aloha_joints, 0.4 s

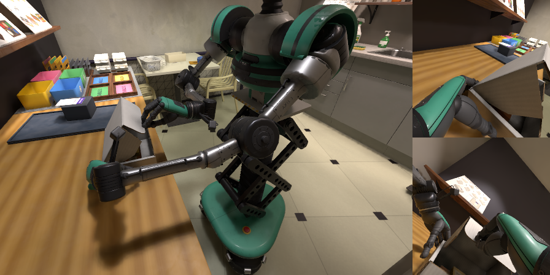R joints 44 24 -83 114 -57 -87 81, 482 15 986, 88 -9 -47, 48 4 88, 0, tips 15 41 124, 21 50 125, 5 48 125, -12 47 122, -28 49 109. L joints 54 12 -23 44 80 -75 -20, 596 57 878, -42 -59 -69, -81 58 0, 96, tips 15 12 123, 21 -107 124, 4 -106 125, -13 -107 122, -28 -104 102. Torso joints 279. Base. Camera 545 564 1291, -37 -74 -57, -90 44 0
[0.945, 0.202, -0.394, 0.776, 1.390, -1.314, -0.351, 1.00, 0.015, 0.012, 0.123, 0.021, -0.107, 0.124, 0.004, -0.106, 0.125, -0.013, -0.107, 0.122, -0.028, -0.104, 0.102, 0.765, 0.415, -1.444, 1.992, -0.996, -1.521, 1.416, 0.00, 0.015, 0.041, 0.124, 0.021, 0.050, 0.125, 0.005, 0.048, 0.125, -0.012, 0.047, 0.122, -0.028, 0.049, 0.109, 0.279, 0.000, 0.000, 0.000]

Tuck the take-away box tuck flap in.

[0.942, 0.202, -0.393, 0.779, 1.391, -1.315, -0.353, 1.00, 0.015, 0.012, 0.123, 0.021, -0.102, 0.126, 0.004, -0.106, 0.125, -0.013, -0.107, 0.122, -0.028, -0.104, 0.102, 0.763, 0.413, -1.440, 1.981, -0.990, -1.518, 1.419, 0.00, 0.016, 0.053, 0.120, 0.020, 0.045, 0.123, 0.005, 0.047, 0.124, -0.013, 0.051, 0.122, -0.028, 0.053, 0.109, 0.279, 0.000, 0.000, 0.000]
